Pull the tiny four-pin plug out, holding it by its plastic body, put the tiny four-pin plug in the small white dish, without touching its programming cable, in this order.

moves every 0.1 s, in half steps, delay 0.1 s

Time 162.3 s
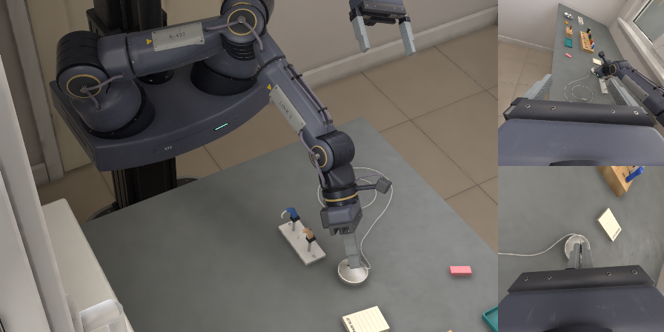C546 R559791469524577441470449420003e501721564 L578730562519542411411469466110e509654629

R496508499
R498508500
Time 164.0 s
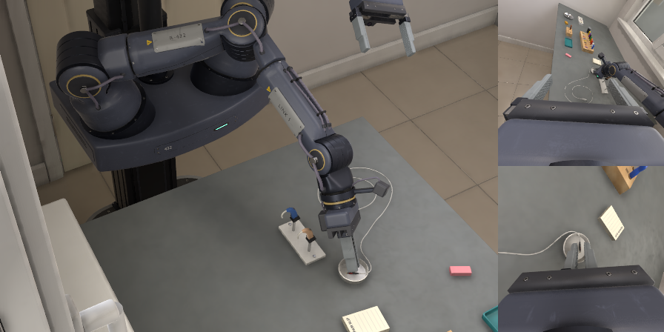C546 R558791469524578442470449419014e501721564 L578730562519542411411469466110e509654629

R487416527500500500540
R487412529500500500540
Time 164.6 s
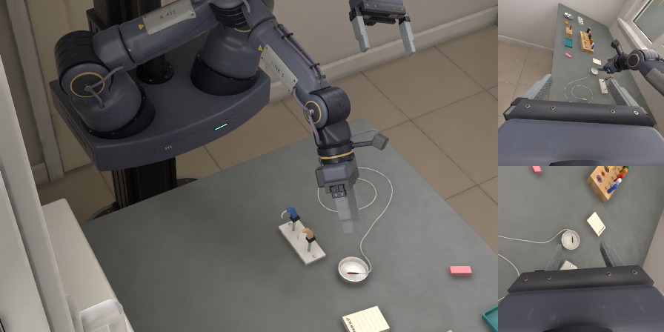C546 R555768477524577442470449419080e496707573 L578730562519542411411469466110e509654629

hold
hold
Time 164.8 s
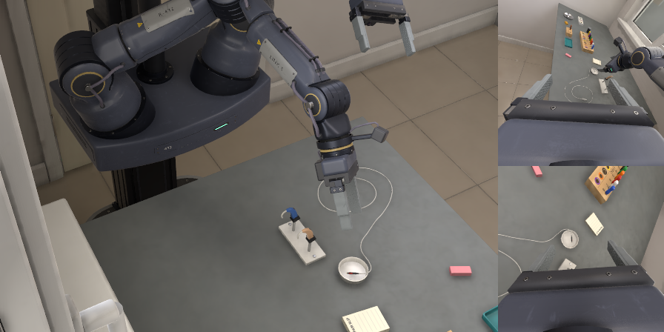C546 R555766478525577442470449419109e495705574 L578730562519542411411469466110e509654629

hold
hold
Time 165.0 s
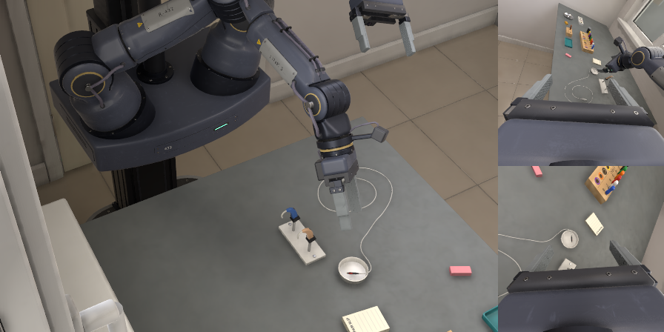C546 R555766478524577442470449419110e495705574 L578730562519542411411469466110e509654629

hold
hold
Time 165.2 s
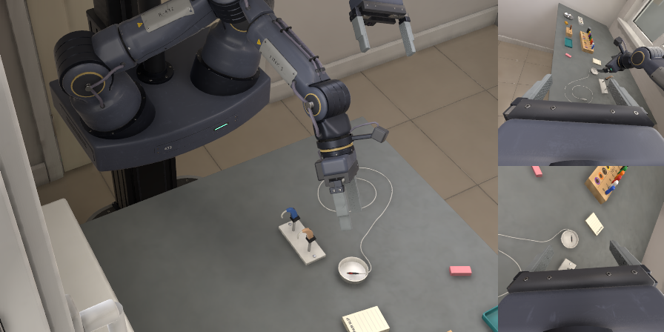C546 R555766478524577442470449420110e495705574 L578730562519542411411469466110e509654629

hold
hold
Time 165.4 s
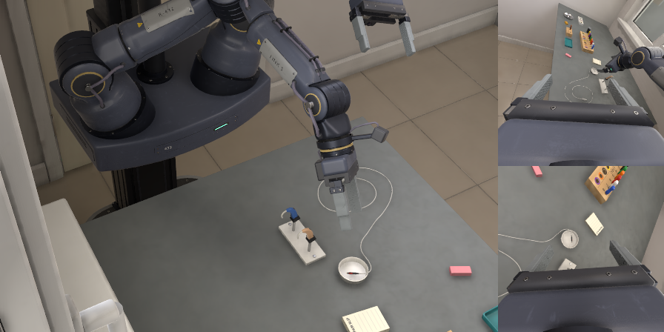C546 R555766478524577442470449420110e495705574 L578730562519542411411469466110e509654629

hold
hold
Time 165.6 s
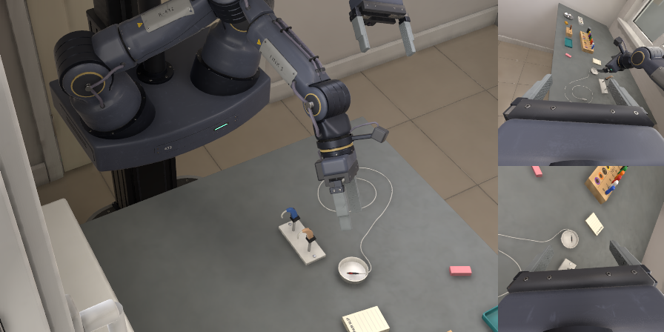C546 R555766478524577442470449420110e495705574 L578730562519542411411469466110e509654629

done
